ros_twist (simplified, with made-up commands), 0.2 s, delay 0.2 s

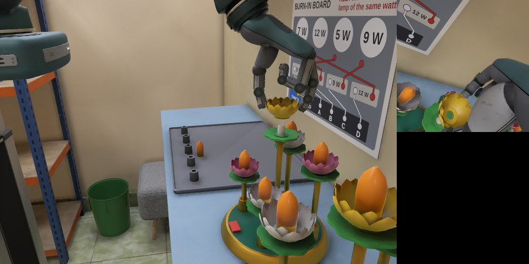R 573 -288 1058, 0 0 -100, 86 -51 0, 33, tips 15 13 124, 15 75 125, 6 45 62. Base. Camera 371 -736 1193, 13 92 -36, 99 -15 -3

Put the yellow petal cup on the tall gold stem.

twist: {linear: {x: 0.000, y: -0.001, z: -0.005}, angular: {x: 0.00, y: 0.00, z: 0.00}}
gripper: {position: 0.017}
thumb: {thumb_x: 0.000, thumb_y: 0.000, thumb_z: 0.000}
index: {index_x: 0.000, index_y: 0.000, index_z: 0.000}
middle: {middle_x: 0.000, middle_y: 0.000, middle_z: 0.000}
cmd_vel: {linear: {x: 0.000, y: 0.000}, angular: {z: 0.00}}
